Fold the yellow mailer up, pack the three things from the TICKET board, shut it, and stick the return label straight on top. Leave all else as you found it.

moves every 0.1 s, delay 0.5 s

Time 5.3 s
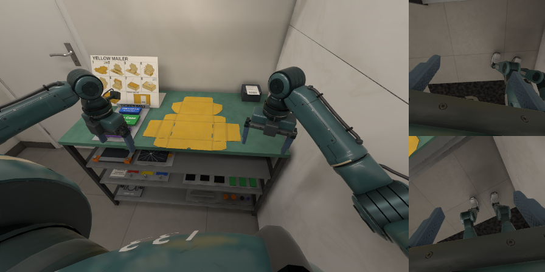C544 R546598339500600500594500465110e581573279 L427603343501600500593499464110e379556285 E521544

hold
B501501501
B505505502
B511510504
B516516506
B521520508
B525525510
B529529512
B533532513
B536534514
B538537515
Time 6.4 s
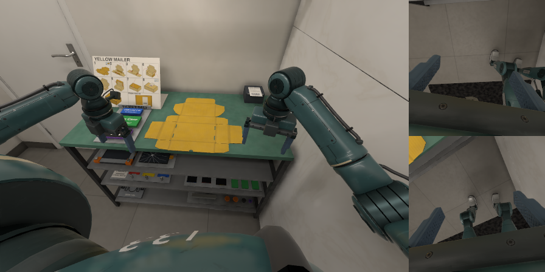C544 R546598339500600500594500465110e580573281 L427603343501600500593499464110e378556286 E521544

B539539516
B540540516
B540539516
B539539515
B538537515
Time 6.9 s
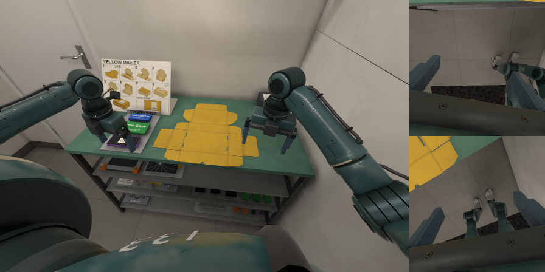C544 R546598339500600500594500465110e579573282 L427603343501600500593499464110e377556287 E521544

B536535514
B533532514
B530529512
B526526510
B522521508
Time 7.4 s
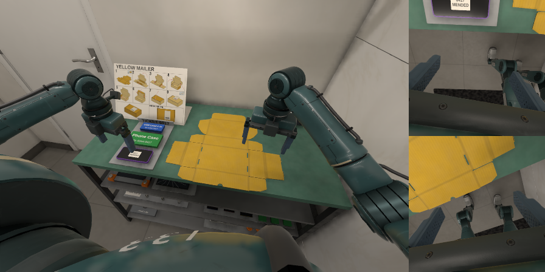C544 R546598339500600500594500465110e579573282 L427603343501600500593499464110e378556287 E521544

B517516507
B512511505
B506506503
hold
hold
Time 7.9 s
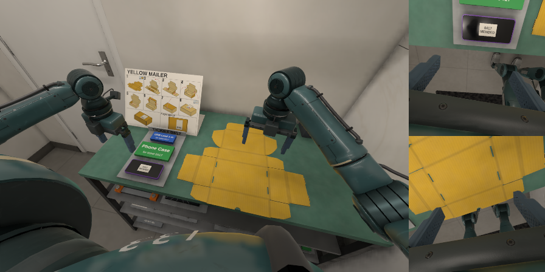C544 R546598339500600500594500465110e580573280 L427603343501600500593499464110e379556286 E521544

hold
hold
hold
R500502500 L500502500
R500507500e500507500 L500507500e500507500
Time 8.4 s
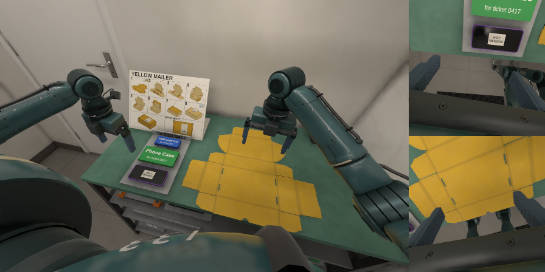C544 R546598339500600500594500465110e581573279 L427603343501600500593499464110e379556285 E521544

R500514500e500515500 L500514500e500515500
R500521500e500521500 L500521500e500521500
R500526500e500524499 L500526500e500524499
R500527500e500524499 L500527500e500524499
R500523500e500522500 L500523500e500522500
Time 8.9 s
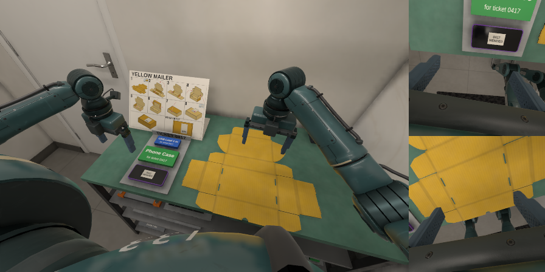C544 R546598340500600500594500465110e581574279 L427603343501600500593499464110e379557285 E521544

R500522500e500522500 L500522500e500522500
R500521500e500522500 L500521500e500521500
R500522500e500522500 L500522500e500522500
R500522500e500522500 L500522500e500522500
R500521500e500522500 L500521500e500522500
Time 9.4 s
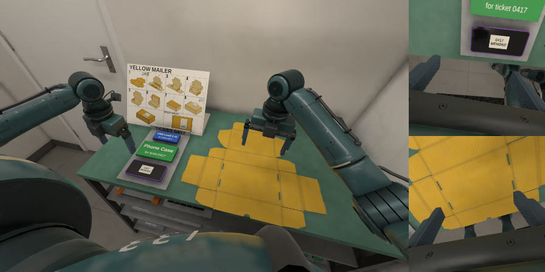C544 R546600340500600500594500465110e581575279 L427605343501600500593499464110e379558285 E521544

R500520500e500521500 L500520500e500521500
R500516500e500519501 L500516500e500519501
R500510500e500513502 L500510500e500513501
hold
hold
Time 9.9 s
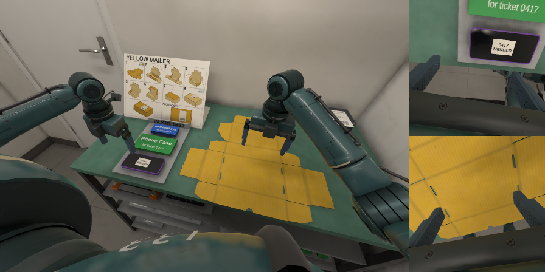C544 R546600339500600500594500465110e581575279 L427605343501600500593499464110e379558285 E521544

L500500500
hold
hold
E492502
E469506
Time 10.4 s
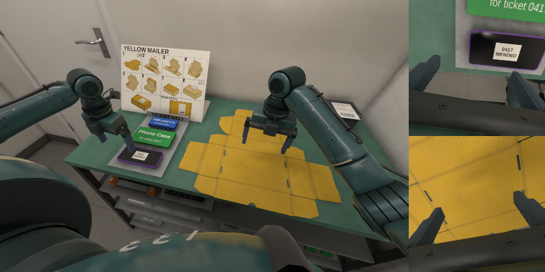C544 R546597339500600500594500465110e581572279 L427602343501600500593499464110e379556285 E521544

E443511
E427514
E435513
hold
hold
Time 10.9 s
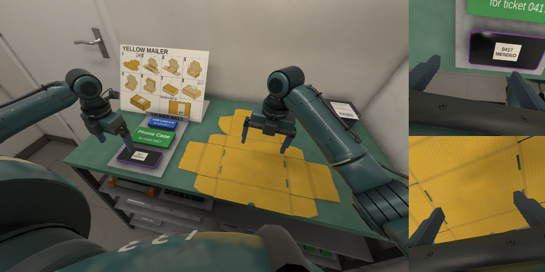C544 R542597341500600500595500468110e579573282 L423603341501600500595499467110e377556282 E519544

hold
hold
hold
hold
hold
